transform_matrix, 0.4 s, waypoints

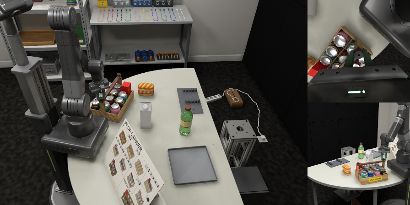R 94 220 189, 0 0 -100, -74 -67 0, 26. Base. Camera 649 -879 1184, -15 74 -65, 98 22 2
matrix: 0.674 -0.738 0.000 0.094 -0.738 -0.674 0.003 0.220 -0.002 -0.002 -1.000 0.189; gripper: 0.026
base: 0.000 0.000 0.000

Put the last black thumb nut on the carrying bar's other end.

matrix: 0.373 -0.928 0.002 0.093 -0.928 -0.373 0.002 0.220 -0.002 -0.002 -1.000 0.189; gripper: 0.036
